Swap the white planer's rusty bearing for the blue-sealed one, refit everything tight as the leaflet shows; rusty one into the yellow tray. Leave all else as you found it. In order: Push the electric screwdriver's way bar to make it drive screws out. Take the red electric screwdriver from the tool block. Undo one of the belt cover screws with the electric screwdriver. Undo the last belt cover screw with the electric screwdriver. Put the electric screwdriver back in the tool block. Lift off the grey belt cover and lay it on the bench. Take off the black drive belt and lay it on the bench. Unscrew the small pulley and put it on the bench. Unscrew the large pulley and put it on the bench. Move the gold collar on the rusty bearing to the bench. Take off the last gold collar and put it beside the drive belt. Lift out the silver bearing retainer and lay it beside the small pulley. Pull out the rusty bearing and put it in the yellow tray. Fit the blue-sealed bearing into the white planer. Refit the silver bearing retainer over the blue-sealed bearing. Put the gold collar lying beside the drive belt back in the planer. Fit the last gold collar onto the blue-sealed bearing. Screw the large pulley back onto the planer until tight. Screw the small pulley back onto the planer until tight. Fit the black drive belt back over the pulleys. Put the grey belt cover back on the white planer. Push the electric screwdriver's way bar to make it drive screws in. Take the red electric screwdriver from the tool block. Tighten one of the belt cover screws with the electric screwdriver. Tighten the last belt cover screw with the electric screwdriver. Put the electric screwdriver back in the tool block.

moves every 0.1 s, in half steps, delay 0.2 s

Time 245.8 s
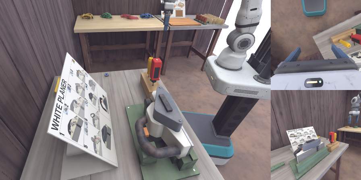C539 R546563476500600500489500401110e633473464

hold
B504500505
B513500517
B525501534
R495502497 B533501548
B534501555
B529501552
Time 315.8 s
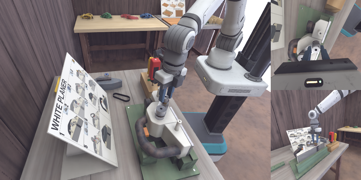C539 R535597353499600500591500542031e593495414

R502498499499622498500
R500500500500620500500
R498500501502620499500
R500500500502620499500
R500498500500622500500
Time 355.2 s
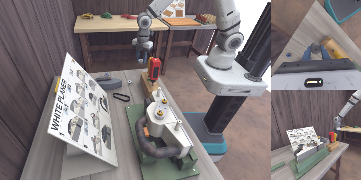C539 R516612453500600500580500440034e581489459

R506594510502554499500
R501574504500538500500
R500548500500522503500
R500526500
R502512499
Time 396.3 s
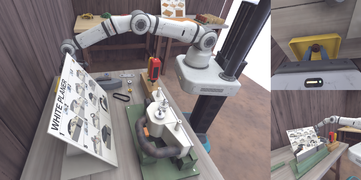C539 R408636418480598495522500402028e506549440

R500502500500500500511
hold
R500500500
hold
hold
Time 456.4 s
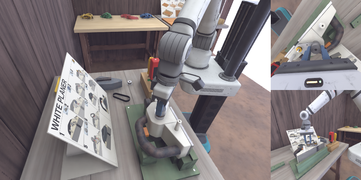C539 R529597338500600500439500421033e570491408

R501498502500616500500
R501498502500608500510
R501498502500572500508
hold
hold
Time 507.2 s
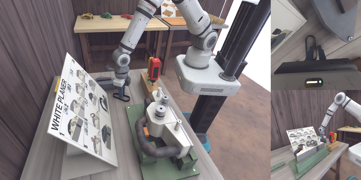C539 R488638403500600500530500595007e536503428

hold
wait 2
R502478499500506500500
R503454497500514500500
R506424492500526500500
R514408485500536500500
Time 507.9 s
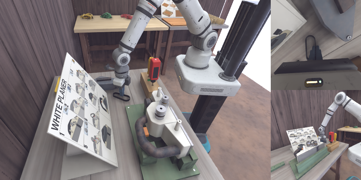C539 R488634403500600500534500594001e538500429

R523400472500544500500
R532400461502546499500
R540406452502544499500
R545410445500544500500
R548414442500544500500
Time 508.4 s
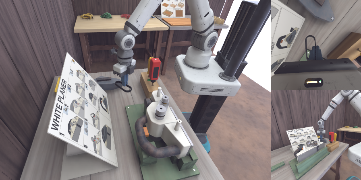C539 R496609395500600501567500574001e553488431

R548414442499544498500
R548416442499542498500
R549418441499544498500
R554424434502544499500
R557436429502546499500
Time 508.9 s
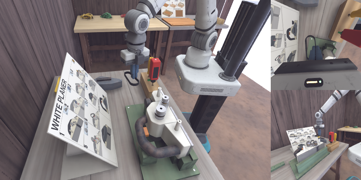C539 R506590381499600500588501547001e567481432

R562452422500546500500
R566468418499546498500
R571484414499546498500
R570496413499546498500
R569508415500546500500
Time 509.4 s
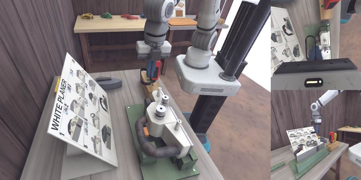C539 R522579362500600500600500509001e575480428

R565518419500546500500
R548534439499542498500
R528544462499534498500
R512540487499520498500
R505528496
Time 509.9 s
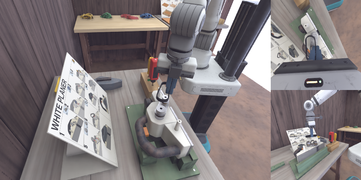C539 R536584345500600501596500473001e577484418

R502512499
R500504500
hold
hold
hold
hold
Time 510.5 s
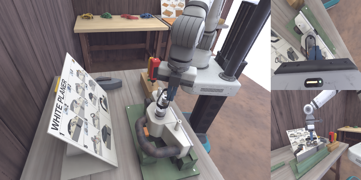C539 R537588345500600500595500470001e576485416

hold
R498500501506500498500
R497500500510500496500
R497502497514500495500
R499502498516500494500
R499502498516500494500
R497502500514500495500
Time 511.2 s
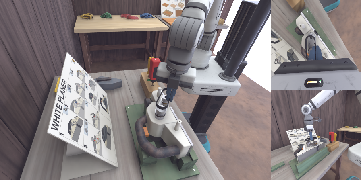C539 R536588344503600509595500470001e574487412

R499508498510500496500
R500512500506500498500
R501516502
R501516502
R501512502
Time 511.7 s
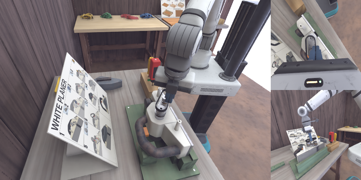C539 R536591344506598517595499470001e572491408

R501504504
R502500506
R502498506
R501502504494500502500
R501504504488500505500
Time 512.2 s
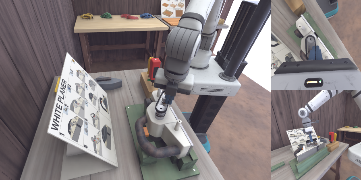C539 R536592345506599516595499470001e572491408

R501506504484500506500
R501506504486502505500
R501508504486502505500
R501508504487500506500
R500506503491500505500
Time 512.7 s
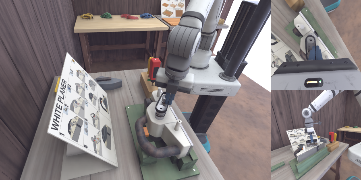C539 R536594345502600504595499470001e574487413

R500504500
hold
hold
hold
R500508500
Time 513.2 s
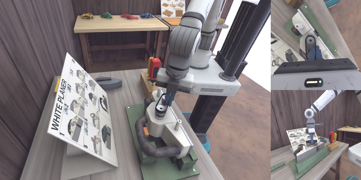C539 R536595345500600500595500470001e575486414

R500514500
R500516500
R500510500
R500506500
hold
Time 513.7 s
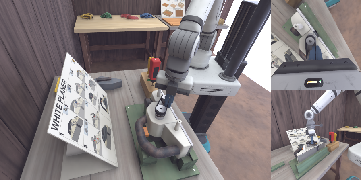C539 R536597345500600500595500470001e574487413

hold
R500502500500500500512
R500500500
hold
hold
hold
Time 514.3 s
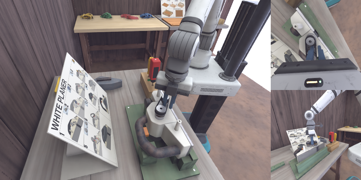C539 R536598345500600500595500470013e574487413

hold
R500478503500504500540
R497458508500512500540
R482448531500536500540
R469454559500558500540
R455468585502572499540
R450478597500574500540
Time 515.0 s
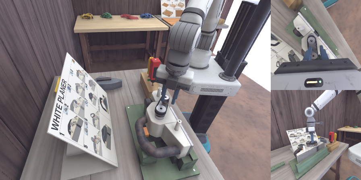C539 R533589351500600500586500450040e576483419

R450490594500568500540
R453494586500560500540
R456500578502554499500
R454504575503552500500
R446510581501558502500
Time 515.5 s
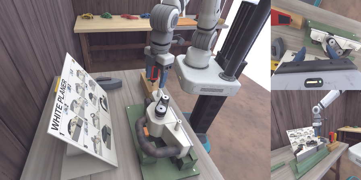C539 R522586371500600500550500413081e575479432

R436514588501566502500
R426522589500572500500
R421528583500572500500
R417534575501572502500
R414540572501572502500
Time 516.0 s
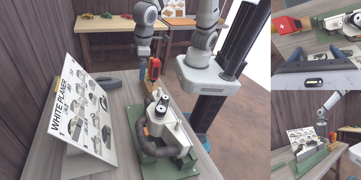C539 R507590392500600500497500400098e568479438

R412544566501570502500
R409548561500570500500
R410550558500568500500
R410552555501568502500
R410552555501568502500
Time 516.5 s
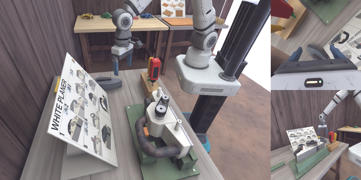C539 R485600408501600500439500420098e551487440

R413550552501566502500
R425542545501556502500
R441532536501544502500
R462520523500530500500
R476514515498518501500
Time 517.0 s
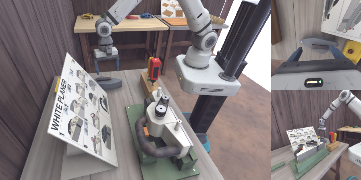C539 R464612421500600500407501463098e535498442

R487506506500508503500
hold
hold
hold
hold
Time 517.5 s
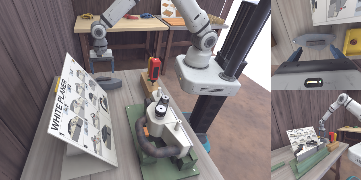C539 R460615423499600500403500474098e532501443

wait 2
R502518499
R502538499499498498500
R502552499
R499548498
R500536500
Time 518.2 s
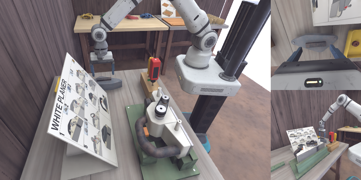C539 R460621423500600500404500473098e530503442

R500524500
hold
hold
R500500500
R500500500500500500460
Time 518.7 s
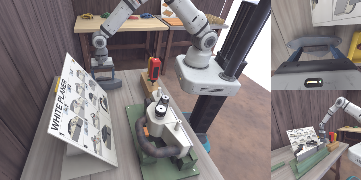C539 R460626423500600500404500473098e527506442

R500500500500500500460
R500498500500500500460
R500498500500500500460
R500500500500500500490
R500500500500500500490
R501500502500500500490
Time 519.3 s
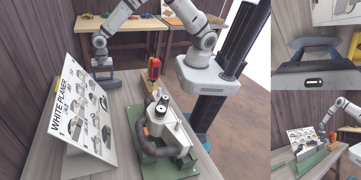C539 R460627423500600500404500473084e527506442

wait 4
R501484504
R504466510501498502500
R507440523501496502500
R511422533500492500500
R517402535499484498500
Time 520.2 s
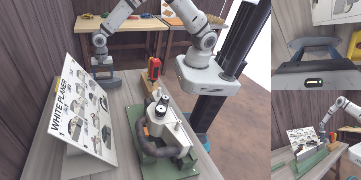C539 R460623425500600500404500473084e530503443

R527392527500474500500
R538388507502460499500
R548392485502446499500
R555408457502432499500
R561422439500426500500
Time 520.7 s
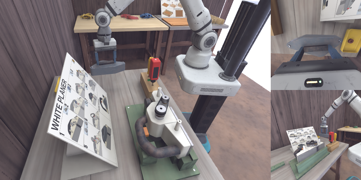C539 R466598430500600500412500452084e545489448

R556442433499428498500
R550458435499436498500
R547470432499440498500
R552470423500442500500
R560470413500444500500
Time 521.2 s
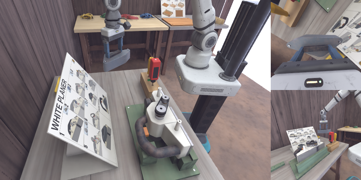C539 R479582416500600500454500411084e559481445

R563470408500448500500
R565474404499456498500
R566478402499462498500
R568482401499470498500
R566482400500476500500
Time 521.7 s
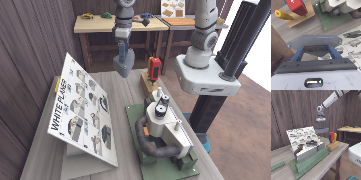C539 R495575394500600500497500400084e568479439

R566484400500482500500
R565488401499484498500
R565490401499486498500
R565494401499488498500
R563500399500490500500
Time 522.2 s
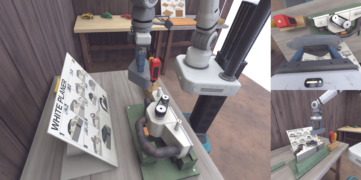C539 R511571369500600500516500401084e573480430

R562506404500490500500
R550516417499492498500
R537522436499494498500
R521524460
R510520478498498501500
